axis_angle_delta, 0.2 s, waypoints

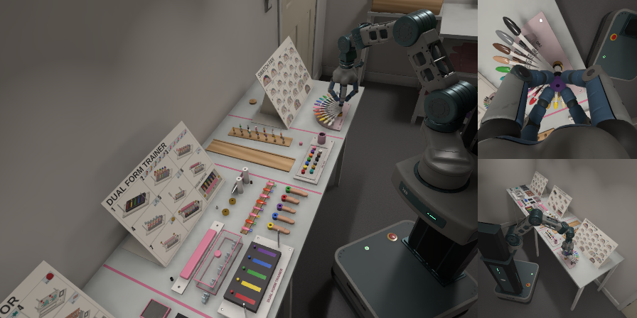R 28 -575 885, 0 0 -100, 54 84 0, 22, tips 0 -20 157, 21 0 157, 0 21 157, -20 0 157. Base. Camera 851 454 1721, -20 -71 -68, -93 36 -10

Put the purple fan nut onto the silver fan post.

position: 0.0 0.0 -0.5; gripper: 0.7; thumb: 0.0 0.5 -0.2; index: -1.3 0.1 -0.6; middle: 0.1 -1.2 -0.5; ring: 1.3 0.1 -0.6
base: 0.0 0.0 0.0
